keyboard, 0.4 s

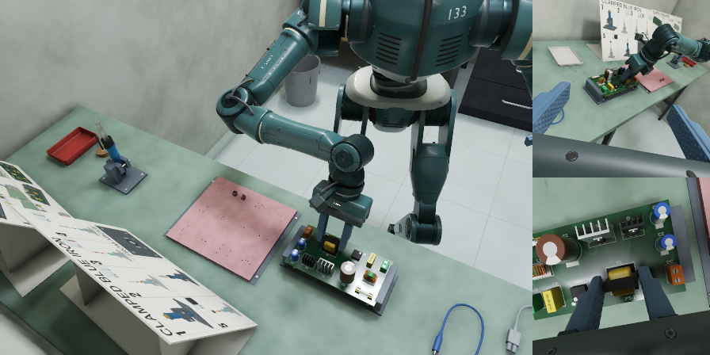R 83 712 453, -17 94 -28, -85 0 53, 39. L 457 523 464, -95 24 -18, -20 -10 97, 110. Base. Camera 1562, -6 74 67, 100 8 0

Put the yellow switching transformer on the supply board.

R> a1 r31
